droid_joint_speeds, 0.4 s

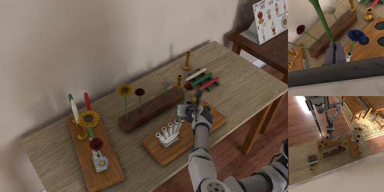R joints -82 105 91 132 122 36 -38, 752 35 246, 76 -28 -58, -47 -85 -22, 5. Torso joints 628. Base. Camera 166 688 1202, 56 -42 -72, -61 -80 -1

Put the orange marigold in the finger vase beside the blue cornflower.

[-0.01, -0.24, 0.25, -0.02, 0.35, -0.03, -0.01, 0.94, 0.001, 0.000, 0.000, 0.000]
